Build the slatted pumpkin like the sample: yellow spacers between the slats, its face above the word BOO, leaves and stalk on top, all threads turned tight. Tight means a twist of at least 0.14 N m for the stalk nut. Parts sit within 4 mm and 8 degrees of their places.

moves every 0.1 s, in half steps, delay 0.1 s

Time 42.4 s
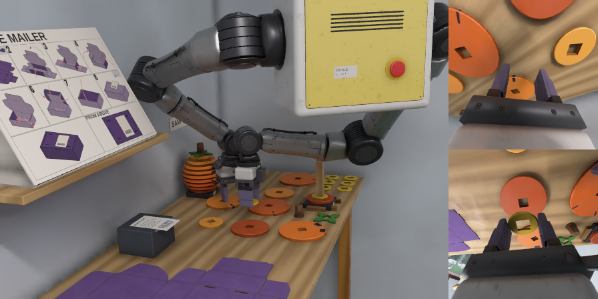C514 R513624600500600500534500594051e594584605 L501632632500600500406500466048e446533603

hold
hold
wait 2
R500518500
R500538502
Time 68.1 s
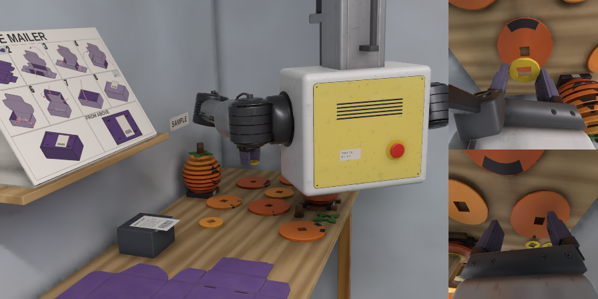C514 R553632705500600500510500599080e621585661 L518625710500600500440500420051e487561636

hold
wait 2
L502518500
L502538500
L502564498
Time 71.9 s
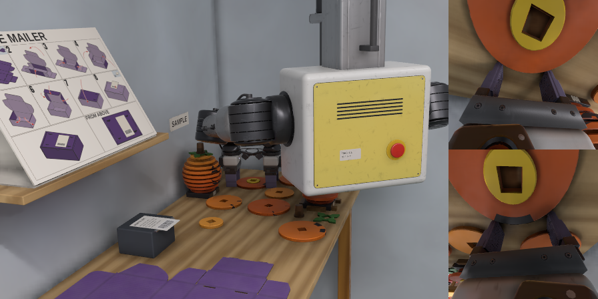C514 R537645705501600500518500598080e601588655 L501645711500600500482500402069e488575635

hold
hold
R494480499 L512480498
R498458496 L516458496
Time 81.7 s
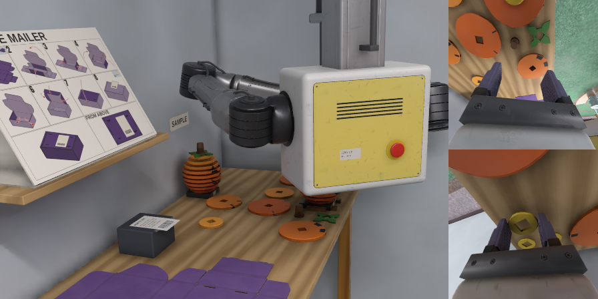C514 R590638676500600500415500553051e667577654 L557602620500600500568500427073e478538632

R500490500e502488500 L500490500e500492500
R500476500e500474500 L500476500e500476500
R500464502e500464500 L500466500e500466500
R500470502e500468500 L500470500e500470500
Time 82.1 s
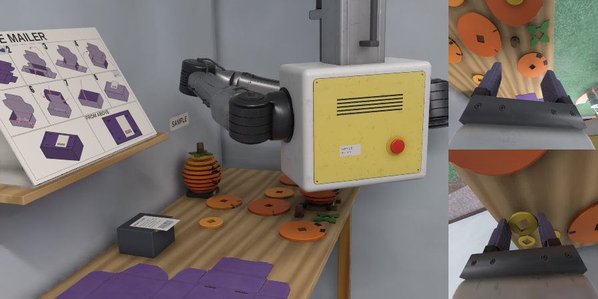C514 R590635676500600500415500553051e667575654 L557599620500600500568500427073e478536632

R500484500 L500482500e500482500
hold
R500500498
hold
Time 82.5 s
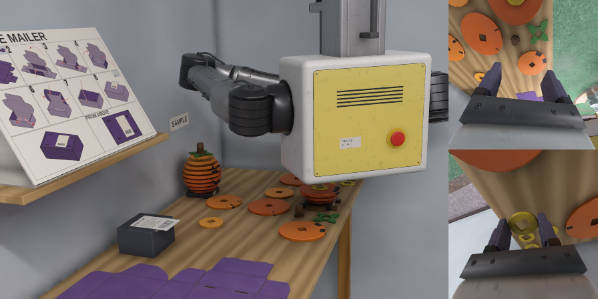C514 R590632676500600500415500553051e667570655 L557596620500600500568500427073e478532632

L500500500
R500498500
R485492496500494500500 L500500498500498500500
R465482492500486500500 L501500494500494500500
R432468487500474500500 L501500490500490500500
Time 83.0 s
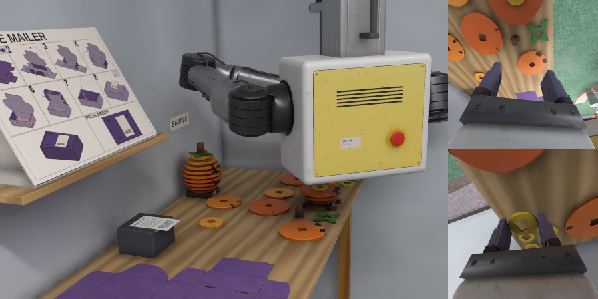C514 R589631676500600500414500552051e667570655 L557596620500600500568500427073e478532632

R407456480500464500500 L502498486500488500500
R390452474500456500500 L504498481500484500500
R383452467500452500500 L505498477500480500500
R381462455500450502500 L505500475500476500500
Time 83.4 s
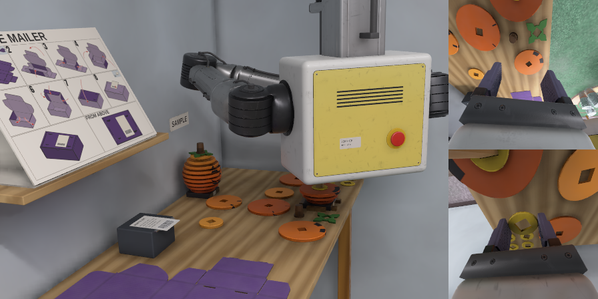C514 R572623672500600500405500530051e652568661 L558595617500600500574500433073e480531633

R384476443500450502500e389488516 L505500473500474500500
R392496427500450500500e390494508 L506500471500476500500
R399512418500450500500 L507498473500478500500
R408522415500454500500 L505498479500482500500
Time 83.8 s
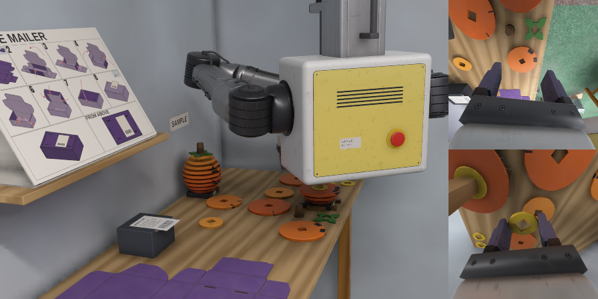C514 R548618660500600500400500494051e629566664 L559595611500600500585500447073e483531633

R419524420500458500500 L504500483500484500500
R442522443500470500500 L502500488500488500500
R467522466500482502500 L501500492500492500500
R488516487 L501500496
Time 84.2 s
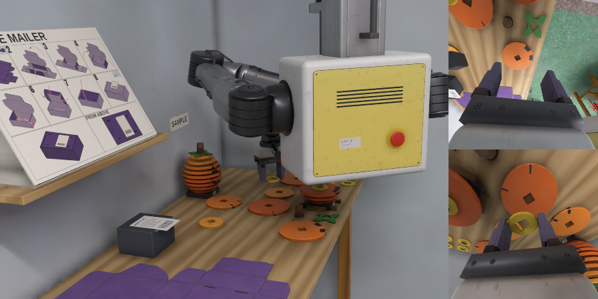C514 R531622645501600500406501465051e611569662 L560595608500600500591500458073e485530634

R498508496
hold
hold
hold
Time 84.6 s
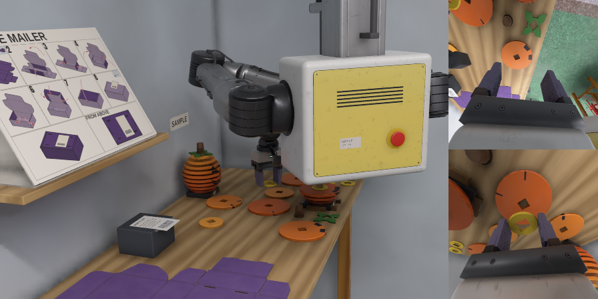C514 R530625643500600500407500463051e609570661 L560595607500600500591500459073e485530634

hold
R500500500
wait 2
R500518500
R500538500
R500562500
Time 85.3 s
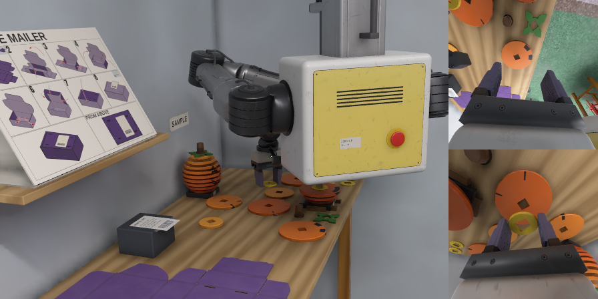C514 R529626643500600500407500463051e609571661 L560595607500600500591500459073e485530634

R498574500
R498568500
R500548500500500500510
R500524500500498500509
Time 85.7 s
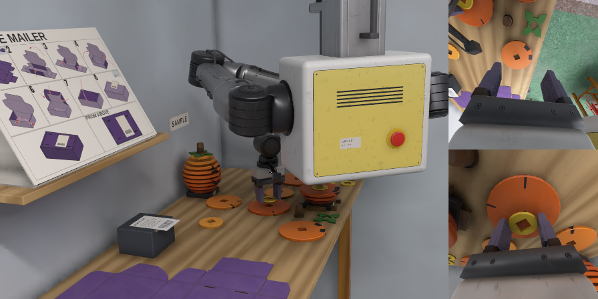C514 R529639643500600500407500463051e608578659 L560595607500600500591500459073e485530634

hold
R500500500500500500500
hold
hold
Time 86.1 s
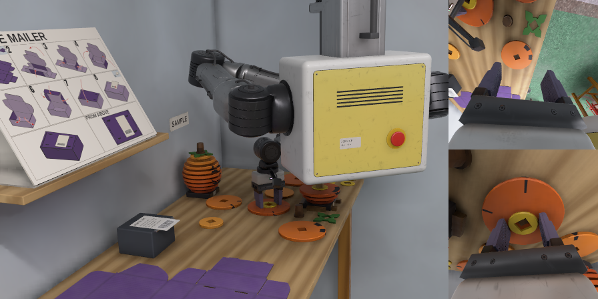C514 R529642643500600500407500462059e608580658 L560595607500600500591500459073e485530634

hold
hold
R500488502500502500500 L489512506
R501476504500504500525 L474530514
R504466512500516500500 L451554523
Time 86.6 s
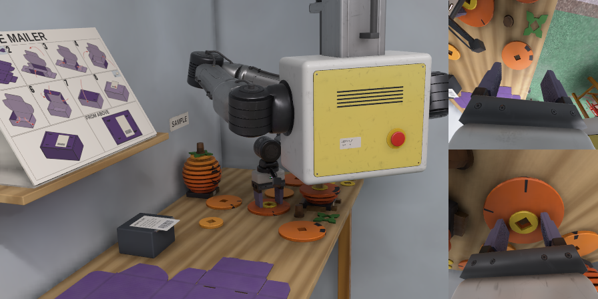C514 R530641643500600500407500463060e608580658 L558597608500600500591500459073e484531634

R509464521500530500500 L433570531
R516464532500546500500 L422582534
R519470540500554500500 L420586537
R522486546500560500500e517498504 L418588537500500500500e419546452
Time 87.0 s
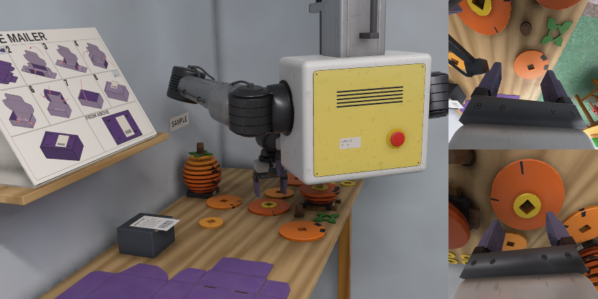C514 R532634648500600500401500487081e611577660 L545612614500600500591500459073e470541629

R520502546500560500500e525502503 L420586537e427540451
R520514542500556500500e522508501 L420584537e437538452
R517520536500548500500 L427578532e448536456
R513520524500534500500 L445558525e461524467
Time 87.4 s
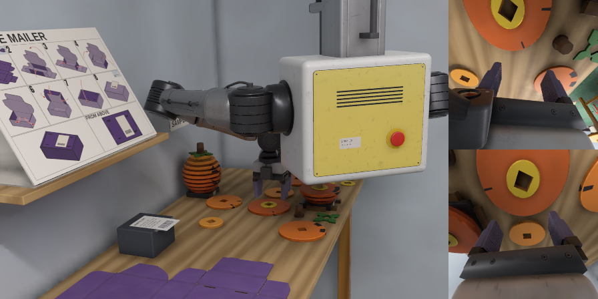C514 R536634657500600500404500528085e616577661 L528630622500600500591500459073e454550619

R508514517500522500500 L464538517e477516479
R505506509500510500500 L483518510e491506491
hold
L500500500
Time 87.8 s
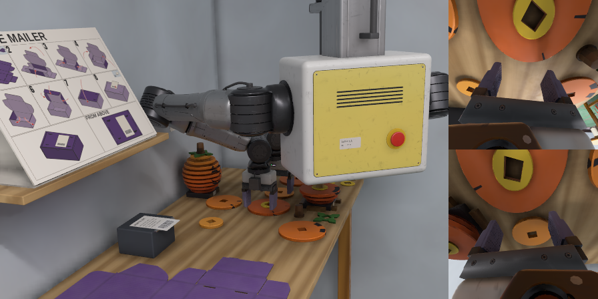C514 R537637660500600500409500541085e618579660 L521637625500600500591500459073e449554614

hold
hold
R498518500 L500516500
R498534502 L500534500
R500544500 L500542500
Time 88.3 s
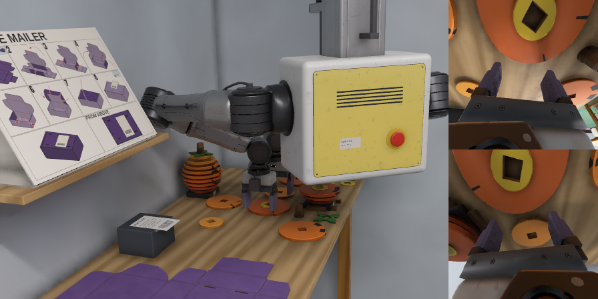C514 R537639660500600500409500541085e618580660 L521639625500600500591500459073e449555614

R500536498 L502536502
R497522494 L505522507
R494508489 L506508513
hold
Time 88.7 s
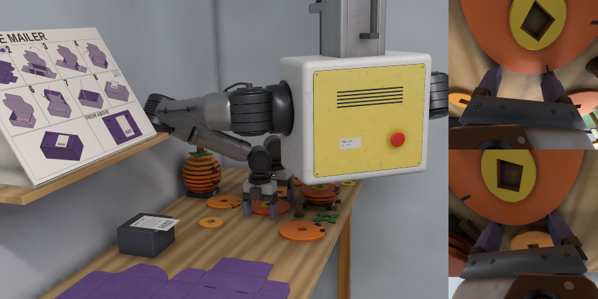C514 R537645660500600500409500541085e617584658 L522645625500600500591500459074e451560615

R495500491
hold
hold
R497478490 L505476507
R497452492 L507450507502498498500e498464502
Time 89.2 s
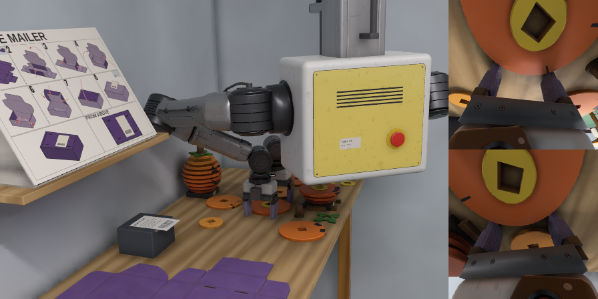C514 R537645660501600501409500541085e617584658 L522645626499600499591500459074e451560615

R501422496498494502500 L517422508502494498500
R506406499498490502500 L527404509502488500500
R514398498498486500500 L539396507502484500500
R518400498498482500500 L545398506502484498500e520438518
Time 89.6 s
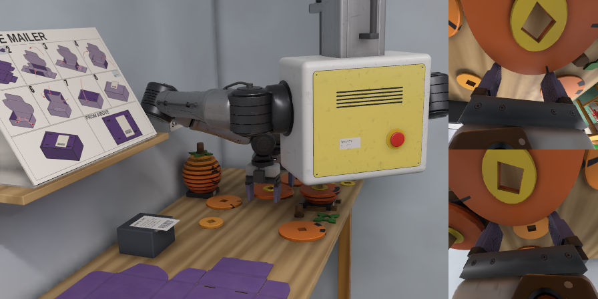C514 R539629660500600501407500536085e619577661 L525629625499600499593501464074e451551616

R518400496496482501500 L547398506502482498500
R520402497496480502500 L549400508502482500500
R530410498498480502500 L562410508504480499500
R546424498498478500500e545452508 L578424508504480498500
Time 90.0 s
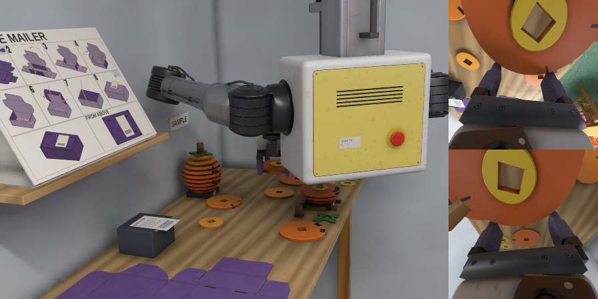C514 R543609662500600501403500523085e624566664 L535609625499600499597501477074e456539620

R566454497496480501500e567468503 L596452510502480498500
R583480499496480501500 L610478512502480500500
R591498498498480500500 L617496513502480500500e614492554
R586502497498482498500 L613500514504482498500
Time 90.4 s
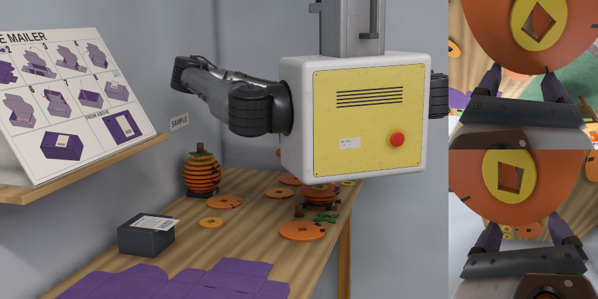C514 R558601663500600501400500509085e637559665 L554601626499600499600501491074e473534630

R570504497496486499500 L590500512504486499500
R548502496496490501500 L564498512502490500500
R523500493498494500500 L534498510502494500500
R507500491
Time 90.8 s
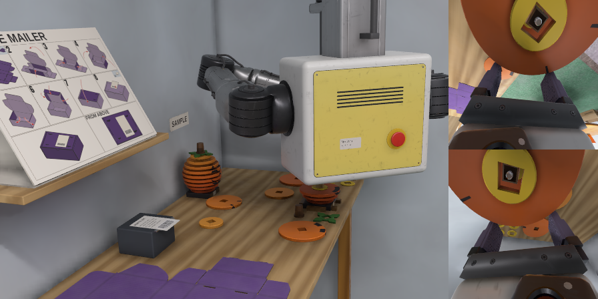C514 R571601664500600501400500499086e652559662 L571601627500600498600500501074e492534637

hold
hold
hold
R499516494 L499516510
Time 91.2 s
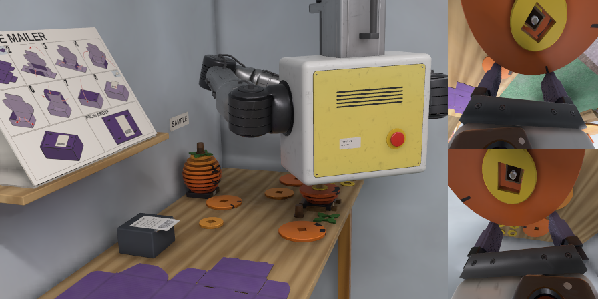C514 R571601664500600501400500499086e653559662 L571601627500600499600500501074e493534637

R499534494 L499532510
R499538492 L499536508
R499532492 L501530508
R499528492 L499526508
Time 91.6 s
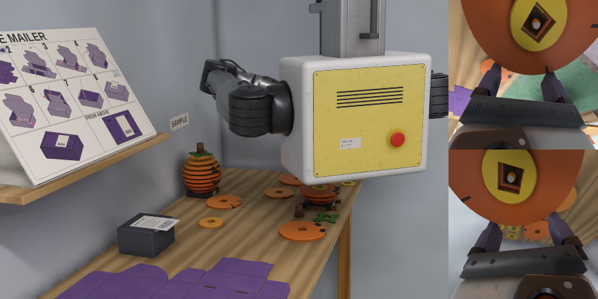C514 R571607664500600501400500499086e653561662 L571607627500600499600500501074e494538638

R499528492 L499526508
R499538492 L499536508502500500497
R499552492 L499550508502500500497
R499566492 L501564508
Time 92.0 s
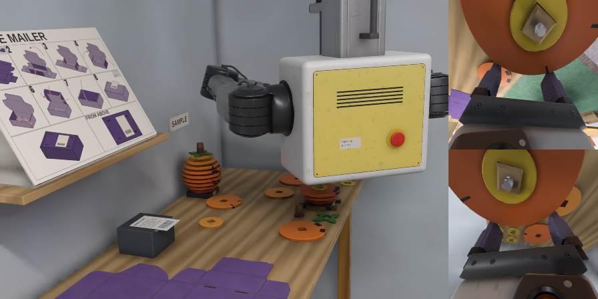C514 R571614664500600501400500499086e653565661 L571614627500600498600500501074e494542638

R499574492e497526494 L501572508e512540502
R499564492e495526495 L501562510
R499546492498500500507e495526495 L499544508504498499508
R498526496 L499524504
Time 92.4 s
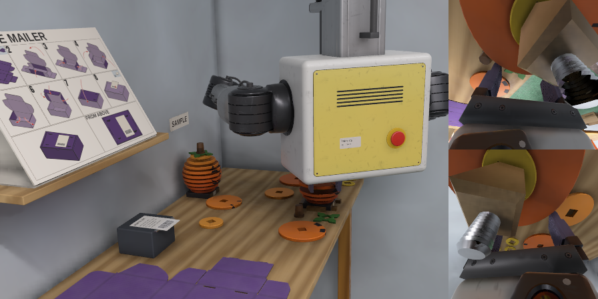C514 R571627664500600501400500499086e652571660 L572627627500600498600500501073e496550639

R498510498 L500508500
hold
R500500500
hold
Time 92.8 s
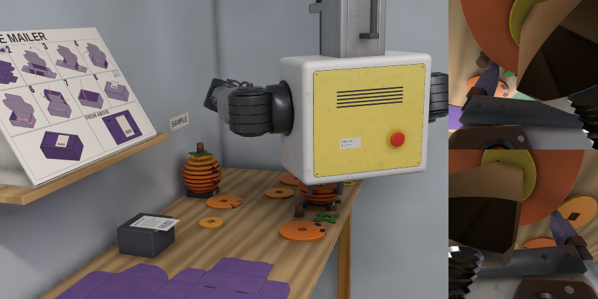C514 R571629664500600501400500499093e652573659 L572629627500600500600500501081e497552639

hold
hold
hold
R503484510500506500500 L497486494500502500500
R507472521500514500471 L493472491500504500493
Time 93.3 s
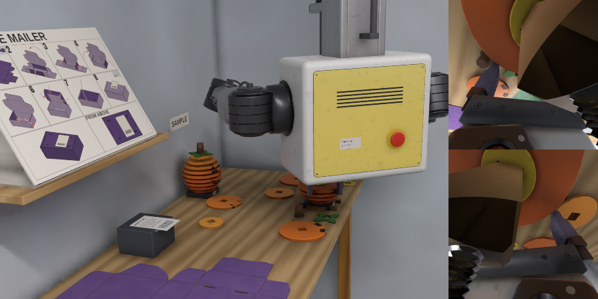C514 R571629664500600500400500499093e652573659 L572629627500600500600500501081e497552639

R516476532500536500500 L474468499500510500500
R527494535500560500500 L451474512500518500500
R537506538498580500500 L428474523500530500500
R542510541500590500500 L411476532500538502500
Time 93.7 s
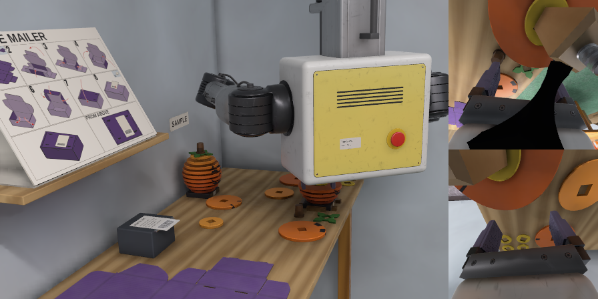C514 R575626671500600500405500530084e655572659 L565623627501600500600499491074e491548638

R544512547500596500500 L407480546500542502500e415460467
R544512547500598500500 L411486560500544500500e421468464
R544510547500598500500 L427496578500546500500e442480471
R544510547500596498500 L441506592500548500500
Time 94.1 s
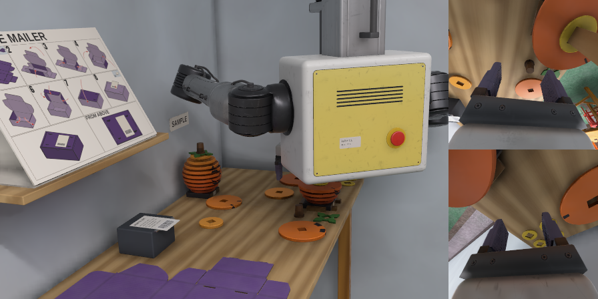C514 R584628680500600500446500584064e661574656 L546619638500600500592500462074e473540631

R544510547500596498500 L459514600500546500500
R544510547500596500500 L471520605500544500500
R544510545500596500500e521504489 L477524606500542502500
R546510544500598500500e517502492 L479524606500542502500
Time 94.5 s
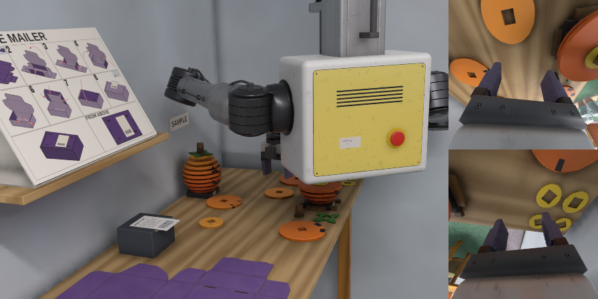C514 R593630690500600500512500599064e666576653 L538623659500600500576499435074e469542629

R544510547502598500500e513504492 L477522606502542500500
R544510547502598500500 L478522608502542500500
R542510545500596500500 L477524606502542500500
R544510545500596500500 L479524604500542500500e551538522
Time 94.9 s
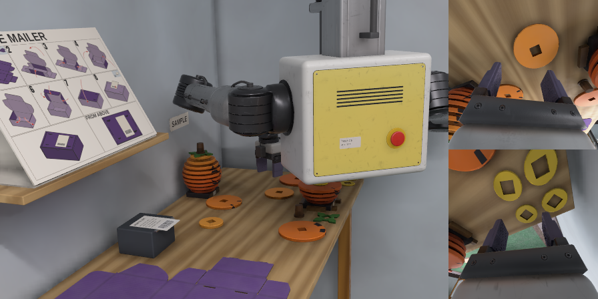C514 R602632699500600500573500568064e668577652 L533627681500600500553500415074e474548632

R542510541500590500500e504506498 L482524597500540500500e559536519
R537510536500578500500e500502498 L485520587502534500500e557536521
R526516527500556500500 L488514566502526500500
R514526514500532500500 L494510543502518502500
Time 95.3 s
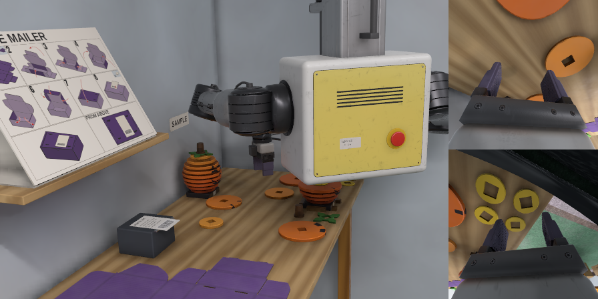C514 R611634707500600500599500514064e669579651 L529631700501600499530499405074e485556636

R502520504 L499506520
R500508500
hold
L500500500
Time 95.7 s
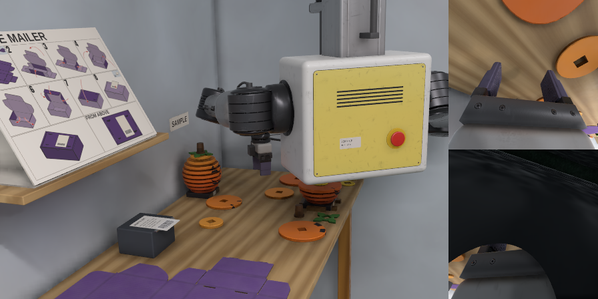C514 R612638708500600500600500505064e668580651 L528632704500600500524500403074e490559637

hold
hold
R500500500500502500500
hold
hold
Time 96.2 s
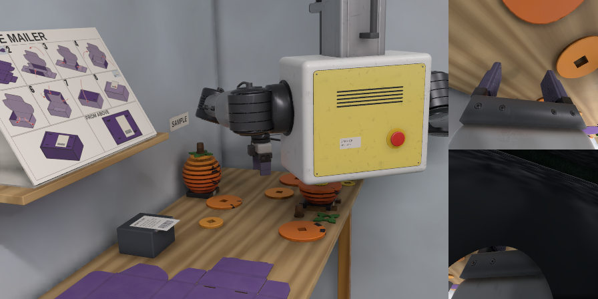C514 R612637708500600500600500505064e668580651 L528632704500600500524500403074e490559637

R500516500
R498530500
R498538498
R498532500
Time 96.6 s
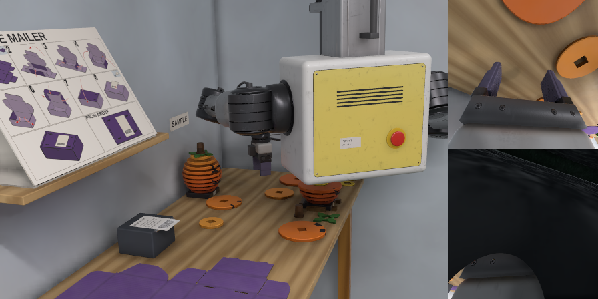C514 R611641708500600500600500505064e668582650 L528632704500600500524500403074e490559637

R502520500
hold
R500500500
R500500500500500500483
hold
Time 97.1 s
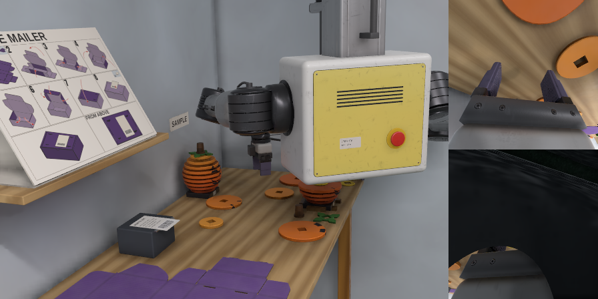C514 R612645708500600500600500505064e667584650 L528632704500600500524500403074e490559637

R500500500
hold
hold
hold
hold
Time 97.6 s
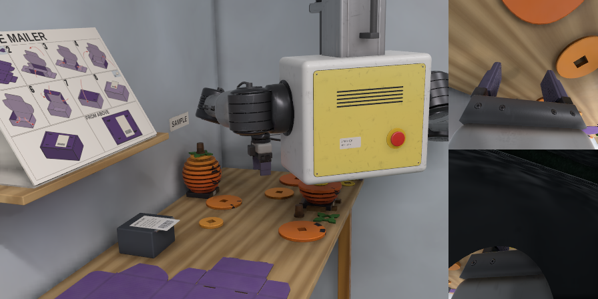C514 R612645708500600500600500505051e667584650 L528632704500600500524500403074e490559637

hold
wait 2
R498480500500498500500
R490460501500492500500
R462450503500476500500
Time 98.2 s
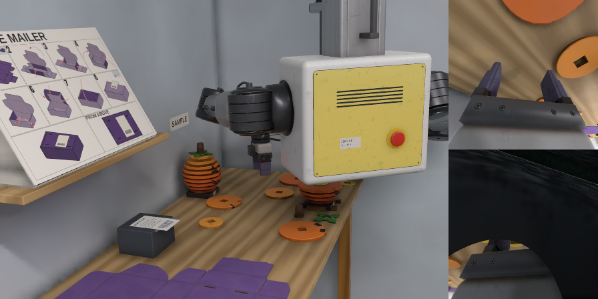C514 R611642708500600500600500506051e667583650 L528633704500600500524500403074e490559637

R430452505500458500500
R398456505500440500500
R382458505500428500500e416476539
R376460506500424500500e404472539
